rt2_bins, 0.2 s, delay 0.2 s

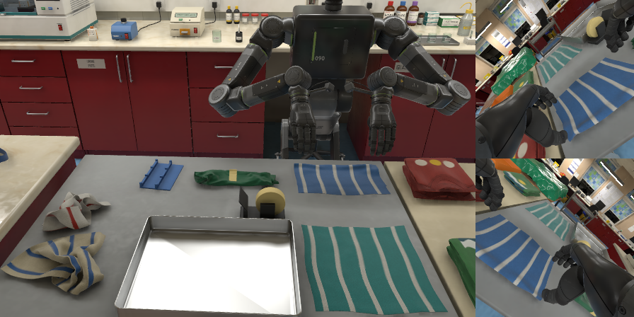R 454 -113 896, 12 1 -99, 99 11 13, 61, tips 15 9 124, 21 85 125, 4 85 125, -13 85 121, -27 87 109. L 451 99 895, 12 -2 -99, -99 10 -13, 61, tips 15 -9 124, 21 -85 125, 4 -85 125, -13 -86 122, -28 -87 109. Base. Camera 1604 -273 1520, -86 -5 -51, -5 100 0

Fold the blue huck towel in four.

0 144 128 112 127 135 125 62 128 126 128 127 129 128 128 129 128 128 130 128 128 128 128 143 128 112 128 135 132 62 128 129 128 128 126 128 128 126 128 128 127 128 129 128 128 128 128 128
